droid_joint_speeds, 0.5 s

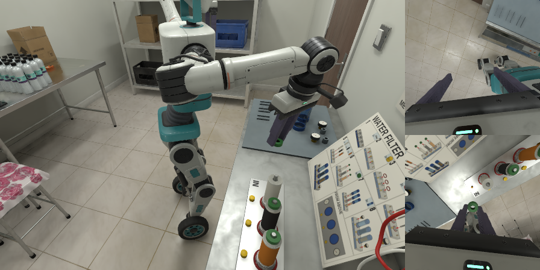R joints 64 115 -55 105 -66 103 67, 224 -528 243, -7 19 -98, -94 -34 1, 30. L joints 22 126 21 127 -35 99 -138, 223 298 377, 0 0 -100, 0 -100 0, 128. Torso joints 385. Base. Camera -83 -976 633, 15 79 -59, 98 -21 -3

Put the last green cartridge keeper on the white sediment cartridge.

[-0.22, 0.11, -0.24, -0.34, 0.01, -0.28, -0.42, 0.84, 0.00, 0.00, 0.00, 0.00, 0.00, 0.00, 0.00, 0.00, 0.002, 0.000, 0.000, 0.000]
